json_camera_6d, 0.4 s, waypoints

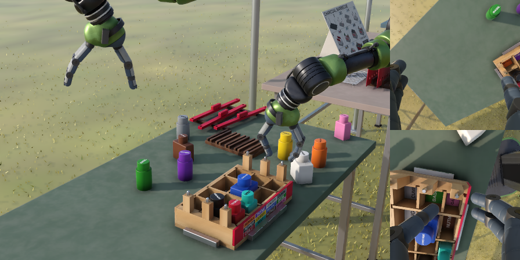R 231 62 1424, 3 90 42, 93 12 -33, 44, tips 0 -31 145, 12 30 147, -12 30 146. L -218 -114 1221, -15 89 43, 97 6 23, 126, tips 0 75 145, 12 -74 147, -12 -74 147. Base. Camera 1529, -1 -92 -39
{"right": {"position": [0.231, 0.062, 1.424], "rotation": [0.355, -0.408, 0.841, 0.934, 0.123, -0.335], "gripper": 0.044, "thumb": [0.000, -0.031, 0.145], "index": [0.012, 0.030, 0.147], "middle": [-0.012, 0.030, 0.146]}, "left": {"position": [-0.218, -0.114, 1.221], "rotation": [-0.176, -0.454, 0.873, 0.972, 0.057, 0.226], "gripper": 0.126, "thumb": [0.000, 0.075, 0.145], "index": [0.012, -0.074, 0.147], "middle": [-0.012, -0.074, 0.147]}, "base": [0.000, 0.000, 0.000]}

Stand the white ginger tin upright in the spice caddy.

{"right": {"position": [0.315, 0.022, 1.531], "rotation": [0.596, -0.317, 0.738, 0.803, 0.229, -0.551], "gripper": 0.044, "thumb": [0.000, -0.032, 0.145], "index": [0.012, 0.030, 0.147], "middle": [-0.012, 0.030, 0.146]}, "left": {"position": [-0.217, -0.114, 1.221], "rotation": [-0.176, -0.454, 0.873, 0.972, 0.058, 0.226], "gripper": 0.126, "thumb": [0.000, 0.075, 0.145], "index": [0.012, -0.074, 0.147], "middle": [-0.012, -0.074, 0.147]}, "base": [0.000, 0.000, 0.000]}
